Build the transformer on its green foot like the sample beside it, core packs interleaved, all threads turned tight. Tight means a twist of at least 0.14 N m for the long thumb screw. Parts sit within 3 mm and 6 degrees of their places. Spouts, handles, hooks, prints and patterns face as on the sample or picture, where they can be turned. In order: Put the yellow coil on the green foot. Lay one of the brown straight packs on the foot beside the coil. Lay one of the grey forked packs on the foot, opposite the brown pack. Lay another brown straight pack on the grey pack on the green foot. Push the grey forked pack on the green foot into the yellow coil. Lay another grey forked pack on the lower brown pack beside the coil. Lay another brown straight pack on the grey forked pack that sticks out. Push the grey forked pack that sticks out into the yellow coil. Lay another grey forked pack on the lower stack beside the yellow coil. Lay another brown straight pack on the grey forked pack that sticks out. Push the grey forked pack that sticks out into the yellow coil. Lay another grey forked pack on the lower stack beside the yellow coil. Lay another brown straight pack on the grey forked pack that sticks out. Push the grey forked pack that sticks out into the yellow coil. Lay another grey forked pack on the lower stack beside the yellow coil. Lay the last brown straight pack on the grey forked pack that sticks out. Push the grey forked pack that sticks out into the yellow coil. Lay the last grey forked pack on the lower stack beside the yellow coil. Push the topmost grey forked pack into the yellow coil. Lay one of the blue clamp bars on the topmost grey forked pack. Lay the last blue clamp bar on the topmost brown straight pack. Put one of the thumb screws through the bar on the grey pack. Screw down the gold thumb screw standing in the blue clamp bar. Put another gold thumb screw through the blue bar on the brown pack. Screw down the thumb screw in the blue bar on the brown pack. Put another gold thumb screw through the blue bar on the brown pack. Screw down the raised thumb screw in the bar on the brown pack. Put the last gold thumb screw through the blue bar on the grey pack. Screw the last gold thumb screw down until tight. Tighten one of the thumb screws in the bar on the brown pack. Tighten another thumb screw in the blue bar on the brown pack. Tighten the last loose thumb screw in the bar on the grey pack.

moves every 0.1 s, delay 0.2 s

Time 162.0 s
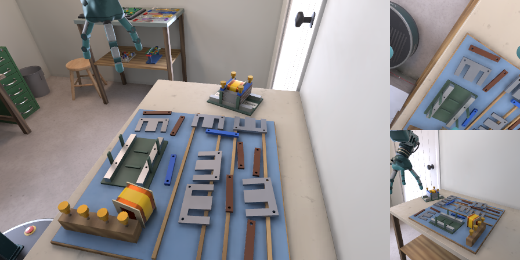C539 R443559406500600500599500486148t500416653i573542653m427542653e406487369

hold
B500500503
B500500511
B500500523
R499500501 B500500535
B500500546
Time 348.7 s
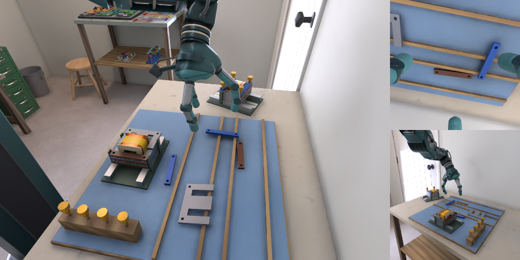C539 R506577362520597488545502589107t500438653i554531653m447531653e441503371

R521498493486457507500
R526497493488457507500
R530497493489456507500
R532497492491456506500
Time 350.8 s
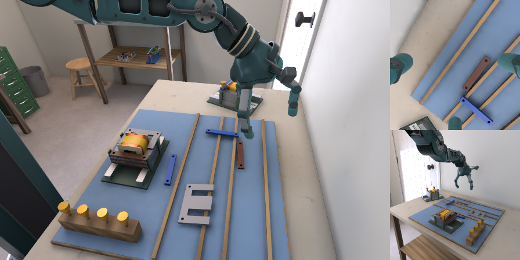C539 R535574353525596492404526510107t500438653i554531653m447531653e440506359

R501525500e502519500
R501527500e502520500
R500526500e501521500
R500522500e500522500
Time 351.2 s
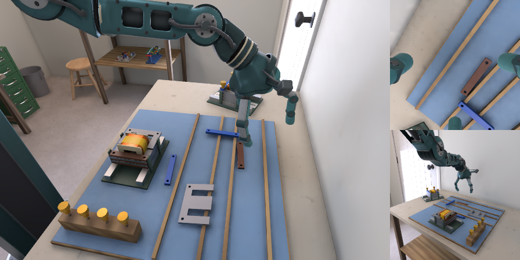C539 R535581353525596492404526510107t500438653i554531653m447531653e440512359

R500520500e499522500
R500521500e500522500
R500521500e499523500
R500519500e498525500
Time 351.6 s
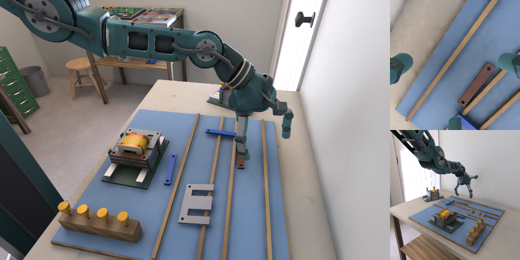C539 R535591353525596492404526510107t500438653i554531653m447531653e441521359

R500513500e497522500
hold
hold
hold
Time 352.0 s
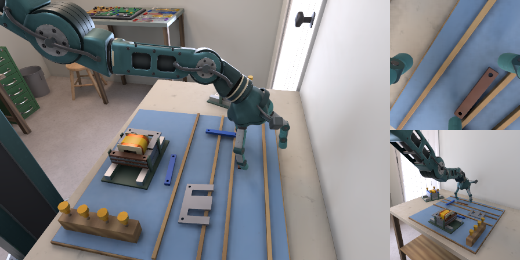C539 R535599353525596492404526510107t500438653i554531653m447531653e440531359

hold
hold
R500504500
R500507500
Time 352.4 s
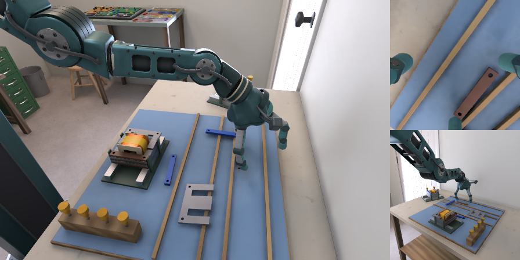C539 R535599353525596492404526510107t500438653i554531653m447531653e440531359

R500508500
R500506500
R500505500
R500503499
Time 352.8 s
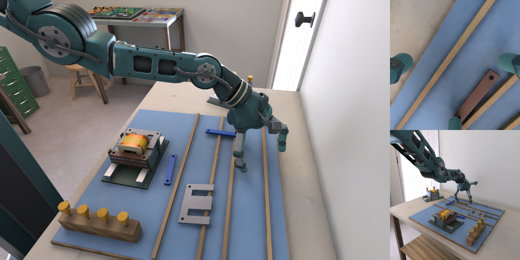C539 R535602353525596492404526510107t500438653i554531653m447531653e441530359

R499502498500501500500
R499502496
R499502495
R499502494
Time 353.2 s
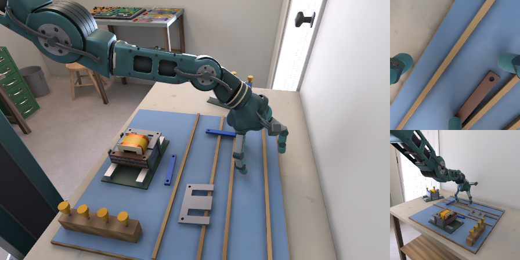C539 R535602353525596492404526510107t500438653i554531653m446531652e441529359

R499502494
R499502494m502499500
R498502494
R498502494
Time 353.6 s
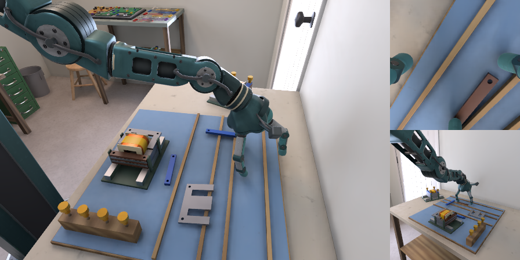C539 R535602351525596493404526511109t500438653i554531653m445532652e441529358

Rm503498501
R499501498
R500498500m504498501
R500496502
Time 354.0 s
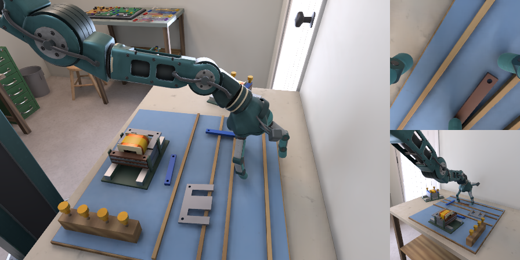C539 R535602350525597493404526511108t500438653i554531653m445532652e441530357

R500494506501500499500
R498494508503500499500m499500500
R497496509504499499500
R498499507503499500500
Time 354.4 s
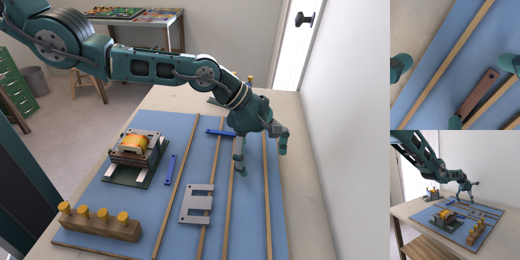C539 R535601351526596493404526511106t500438653i554531653m448530653e440531357

R499501504502500500500
hold
hold
hold
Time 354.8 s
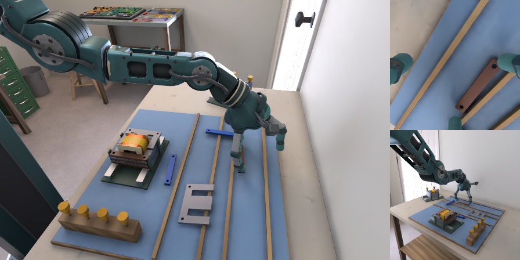C539 R534600353526597497404526512107t500438653i554531653m447530653e438533358

R501503500
R502506500499500500500
R503508500
R503506500
R502504500
